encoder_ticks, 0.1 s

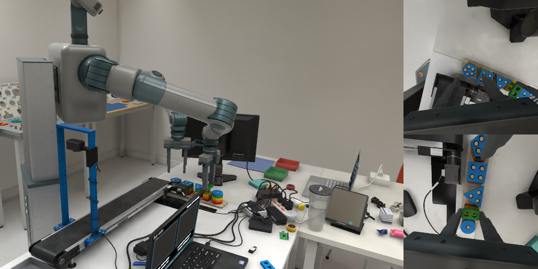R joints 74 37 -109 97 -109 64 130, 572 -212 80, 1 0 -100, 89 45 1, 52. L joints 80 5 -115 99 -105 67 -23, 484 -58 118, 1 0 -100, 85 -53 1, 65. Torso joints 831. Base. Camera -286 -1400 732, 54 80 -26, 84 -55 5
2890,2468,813,3150,811,2777,3525,52,2963,2109,741,3171,853,2805,1783,65,831,0,0,2048

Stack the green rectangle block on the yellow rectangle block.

2886,2460,811,3137,813,2779,3521,42,2964,2109,741,3170,853,2805,1783,65,831,0,0,2048
